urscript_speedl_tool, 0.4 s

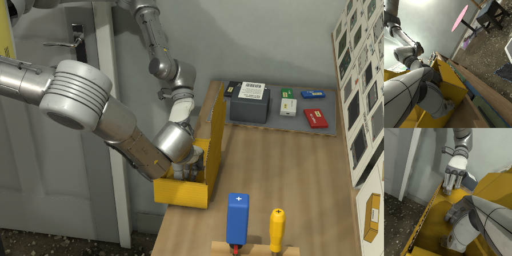R -24 850 1089, 1 100 1, 36 -1 93, 35, tips 14 25 134, 25 77 135, 6 77 135, -11 44 71. L -19 846 1233, 34 90 -28, 32 16 93, 3, tips 17 -40 133, 24 -60 134, 8 -59 133, -11 -47 60. Base. Camera 880, 0 53 85, 100 1 0

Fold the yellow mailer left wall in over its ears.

speedl(in_tool([-0.002, 0.000, 0.000, 0.00, -0.01, 0.00]), a=5) # right
rq_move(167) # right
set_thumb([0.000, 0.000, 0.000]) # right
set_index([0.000, 0.000, 0.000]) # right
set_middle([0.000, 0.000, 0.000]) # right
set_ring([0.000, 0.000, 0.000]) # right
speedl(in_tool([-0.007, 0.000, -0.007, 0.00, -0.03, 0.02]), a=5) # left
rq_move(254) # left
set_thumb([0.000, 0.000, 0.000]) # left
set_index([0.000, 0.000, 0.000]) # left
set_middle([0.000, 0.000, 0.000]) # left
set_ring([0.000, 0.000, 0.000]) # left
set_base([0.000, 0.000, 0.000])
